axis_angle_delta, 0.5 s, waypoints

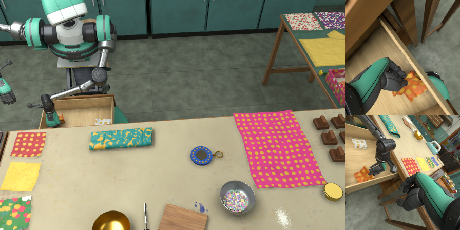R 394 -340 952, 0 1 -100, 82 57 1, 23, tips 15 28 124, 21 65 125, 4 66 125, -12 66 122, -28 68 109. L 404 -158 740, -58 0 -81, -81 1 58, 0, tips 15 -37 125, 22 -51 126, 4 -51 126, -13 -47 121, -27 -49 109. Base. Camera 1759 421 2270, -66 8 -75, 10 99 1

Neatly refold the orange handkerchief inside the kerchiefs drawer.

right position: 0.0 0.0 0.0; gripper: 2.3; thumb: 0.0 -0.1 0.0; index: 0.0 0.0 0.0; middle: 0.0 0.0 0.0; ring: 0.0 0.0 0.0; little: 0.0 0.0 0.0
left position: 2.9 0.0 -1.1; rotation: -0.02 -1.00 0.00 9.2; thumb: 0.1 -1.5 -0.5; index: -0.1 1.0 -0.4; middle: 0.0 0.4 -0.2; little: 0.0 -0.1 0.0
base: 0.0 0.0 0.0
